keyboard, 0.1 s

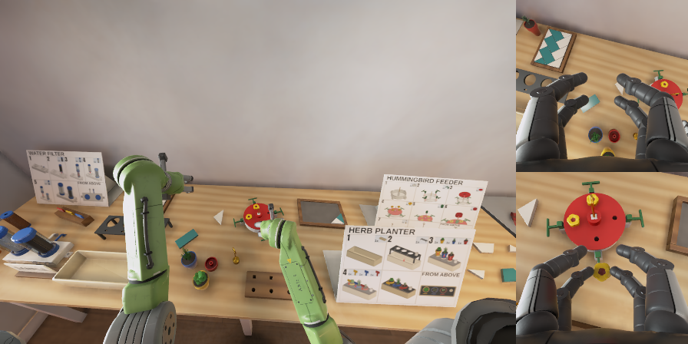R 44 646 408, -11 79 60, 98 -1 19, 39, tips 18 -27 147, 18 27 146, -18 19 149, -18 -21 149. L -284 441 438, -12 77 63, 98 0 18, 39, tips 18 27 147, 18 -28 147, -18 -28 147, -18 27 146. Base. Camera 770, 0 65 76, 100 0 0

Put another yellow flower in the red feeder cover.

R> a8 f2 w20 q2
